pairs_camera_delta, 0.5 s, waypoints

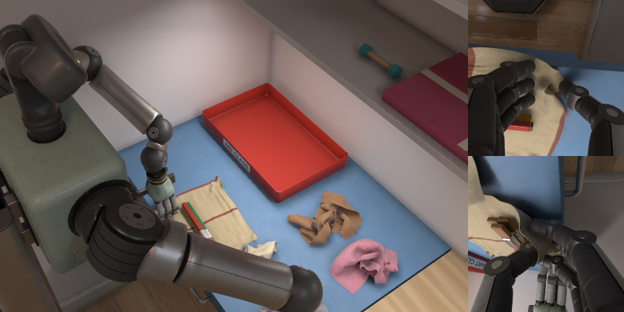R -122 274 1554, -13 14 98, -86 47 -18, 0, tips 0 -4 142, 23 -8 143, 0 9 150, -23 -7 143. L -224 166 1675, 0 69 72, -56 -60 57, 28, tips 0 25 145, 23 -21 146, 0 -21 146, -23 -20 146. Base. Camera 1349, 1 -69 -73

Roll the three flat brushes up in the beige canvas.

R: position x=+0 y=+0 z=+0 thumb thumb_x=+0 thumb_y=+10 thumb_z=-5 index index_x=+0 index_y=+0 index_z=+0 middle middle_x=+0 middle_y=-18 middle_z=-8 ring ring_x=+0 ring_y=+0 ring_z=+0 | L: position x=+2 y=+4 z=-1 rotation rx=-0.3 ry=+0.1 rz=-0.1 grip=-14 thumb thumb_x=+0 thumb_y=-7 thumb_z=+0 index index_x=+0 index_y=+9 index_z=+0 middle middle_x=+0 middle_y=+7 middle_z=+0 ring ring_x=+0 ring_y=+9 ring_z=+0 | base forward=+0 left=+0 turn_left=+0.0
